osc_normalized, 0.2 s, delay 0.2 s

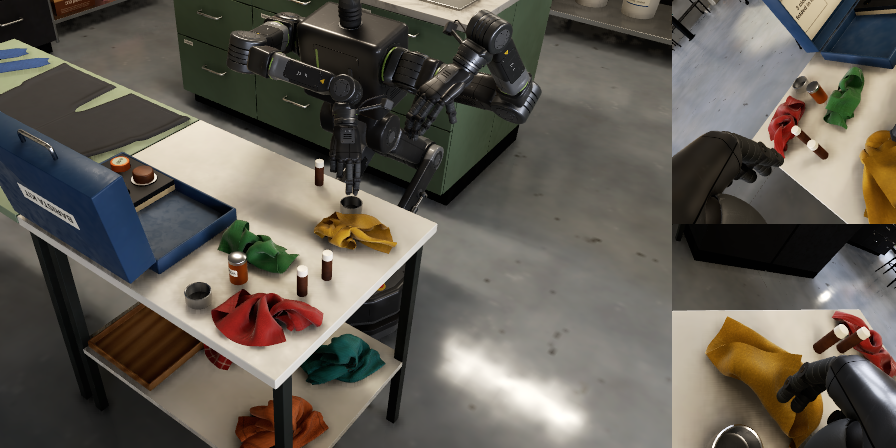R 411 266 99, 0 0 -100, 79 62 0, 71, tips 15 3 125, 24 90 125, 6 90 125, -10 40 66, -21 39 59. L 420 468 334, 0 0 -100, -90 43 0, 96, tips 15 12 123, 21 -106 124, 4 -106 125, -13 -107 122, -28 -104 102. Base. Camera 1586 1029 1044, -65 -45 -61, -58 81 3

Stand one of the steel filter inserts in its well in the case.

[-0.003, 0.006, -0.141, 0.000, 0.000, 0.000, -0.49, 0.000, 0.000, 0.000, 0.000, 0.000, 0.000, 0.000, 0.000, 0.000, 0.000, 0.000, 0.000, 0.000, 0.000, 0.000, 0.000, 0.000, 0.000, 0.000, 0.000, 0.000, -1.00, 0.000, 0.000, 0.000, 0.000, 0.000, 0.000, 0.000, 0.000, 0.000, 0.000, 0.000, 0.000, 0.000, 0.000, 0.000, 0.000, 0.000, 0.000]
